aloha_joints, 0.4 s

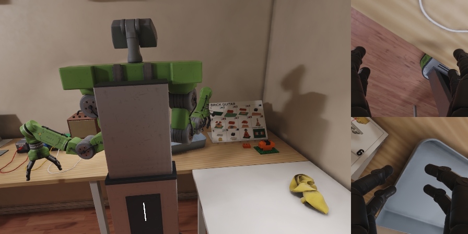R joints 28 -11 81 50 110 165 -54, 467 -380 129, 6 6 -100, -69 73 0, 46, tips 18 -31 146, 18 31 147, -18 31 147, -18 -31 147. L joints 78 -25 77 62 63 -152 106, 155 568 64, 0 0 -100, 51 -86 0, 126, tips 18 74 147, 18 -74 147, -18 -74 147, -18 74 147. Torso joints 663. Base. Camera -812 -100 673, 94 -6 -33, -8 -100 -4
[1.370, -0.433, 1.344, 1.086, 1.105, -2.654, 1.843, 1.00, 0.018, 0.074, 0.147, 0.018, -0.074, 0.147, -0.018, -0.074, 0.147, -0.018, 0.074, 0.147, 0.487, -0.193, 1.406, 0.877, 1.918, 2.877, -0.940, 0.37, 0.018, -0.031, 0.146, 0.018, 0.031, 0.147, -0.018, 0.031, 0.147, -0.018, -0.031, 0.147, 0.663, 0.000, 0.000, 0.000]

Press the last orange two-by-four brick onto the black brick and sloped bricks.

[1.372, -0.433, 1.345, 1.085, 1.107, -2.655, 1.843, 1.00, 0.018, 0.074, 0.147, 0.018, -0.074, 0.147, -0.018, -0.074, 0.147, -0.018, 0.074, 0.147, 0.191, -0.252, 1.404, 0.960, 1.908, 2.884, -0.633, 0.36, 0.018, -0.032, 0.146, 0.018, 0.031, 0.147, -0.018, 0.031, 0.147, -0.018, -0.030, 0.146, 0.663, 0.000, 0.000, 0.000]
